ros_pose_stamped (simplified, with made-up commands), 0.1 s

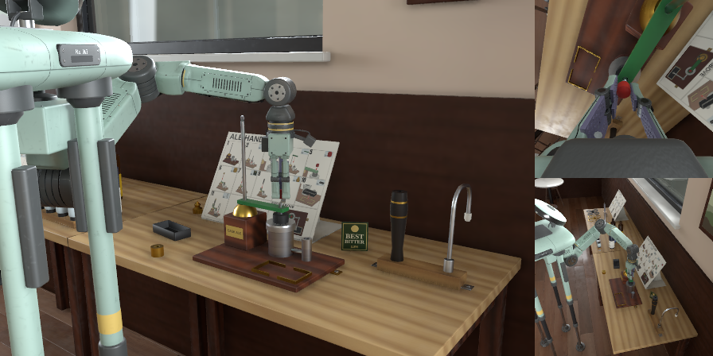R 526 -411 183, 0 0 -100, 100 2 0, 20. Base. Camera -782 -620 522, 96 18 -23, 18 -98 -2
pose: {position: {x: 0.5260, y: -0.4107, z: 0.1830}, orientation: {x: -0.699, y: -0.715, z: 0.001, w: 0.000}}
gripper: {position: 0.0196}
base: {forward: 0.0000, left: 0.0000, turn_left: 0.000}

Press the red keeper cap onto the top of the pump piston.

pose: {position: {x: 0.5264, y: -0.4102, z: 0.1820}, orientation: {x: -0.699, y: -0.715, z: 0.000, w: 0.000}}
gripper: {position: 0.0100}
base: {forward: -0.0002, left: -0.0001, turn_left: 0.000}
